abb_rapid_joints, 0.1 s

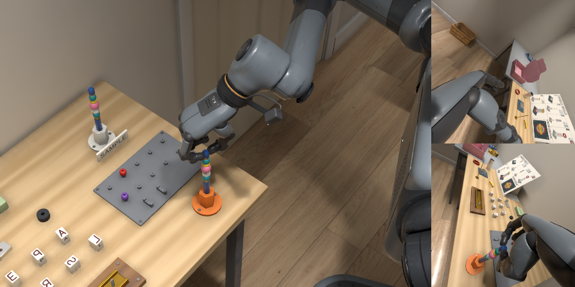R joints 70 56 -65 135 54 -74 63, 469 19 155, -1 0 -100, 84 55 -1, 1, tips 16 33 107, 25 56 109, 6 45 64, -14 43 57. L joints -34 28 98 137 -97 88 -85, 245 504 343, 95 -18 -26, -7 -92 39, 96, tips 17 13 122, 29 -106 123, 6 -107 125, -18 -107 121. Torso joints 530. Base. Camera 227 724 1099, 19 -60 -77, -95 -30 0
T_ROB_R: MoveAbsJ [69.6,55.9,-64.6,134.7,54.3,-74.0,62.6], vmax, fine, tool0;
T_ROB_R: g_MoveTo 1.2;
T_ROB_R: Set_thumb [16.2,32.9,107.0];
T_ROB_R: Set_index [24.8,56.2,108.5];
T_ROB_R: Set_middle [5.6,45.1,63.5];
T_ROB_R: Set_ring [-13.6,42.9,56.6];
T_ROB_L: MoveAbsJ [-33.6,27.6,98.2,137.1,-97.0,88.2,-84.8], vmax, fine, tool0;
T_ROB_L: g_MoveTo 96.0;
T_ROB_L: Set_thumb [16.8,12.6,122.0];
T_ROB_L: Set_index [29.1,-106.0,123.5];
T_ROB_L: Set_middle [5.6,-106.9,124.6];
T_ROB_L: Set_ring [-18.0,-107.0,121.0];
Set_torso [530.3];
Set_base [0.0,0.0,0.0];

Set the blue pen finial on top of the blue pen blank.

T_ROB_R: MoveAbsJ [72.3,49.1,-67.9,134.3,48.1,-91.5,87.7], vmax, fine, tool0;
T_ROB_R: g_MoveTo 0.0;
T_ROB_R: Set_thumb [18.3,40.0,104.1];
T_ROB_R: Set_index [23.8,49.7,105.1];
T_ROB_R: Set_middle [5.6,45.2,63.5];
T_ROB_R: Set_ring [-13.5,43.0,56.6];
T_ROB_L: MoveAbsJ [-33.6,27.5,98.2,137.1,-97.1,88.2,-84.8], vmax, fine, tool0;
